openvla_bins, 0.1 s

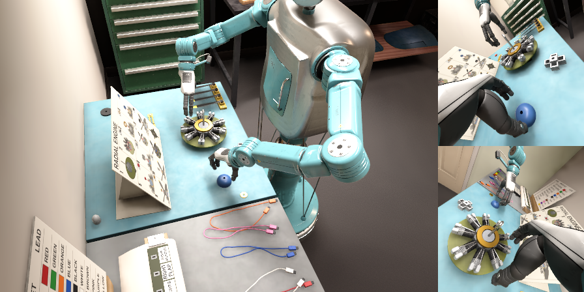R -113 -162 1313, -1 70 72, -4 72 -70, 81, tips 15 -1 125, 21 95 125, 4 95 125. L 21 89 1168, -3 68 73, 72 52 -46, 65, tips 15 -7 125, 21 -87 126, 4 -87 125. Base. Camera 962, 2 -69 -72

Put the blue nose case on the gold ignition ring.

119 116 142 129 126 126 217 128 128 128 128 128 128 128 128 128 128 128 128 128 128 128 173 128 128 128 128 128 128 128 128 128 128 128 128
